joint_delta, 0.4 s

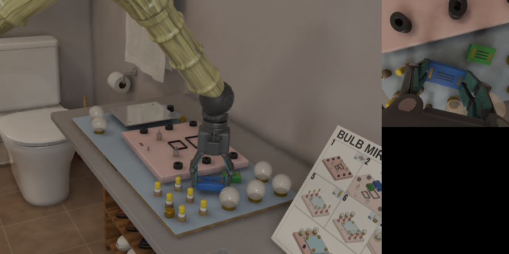R joints 133 31 8 97 -42 -42 -41, 759 -413 44, 0 0 -100, 84 -54 0, 74. Torso joints 568. Camera 149 -1360 652, 46 80 -38, 88 -48 4

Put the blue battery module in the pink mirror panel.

R519453505493556484594492
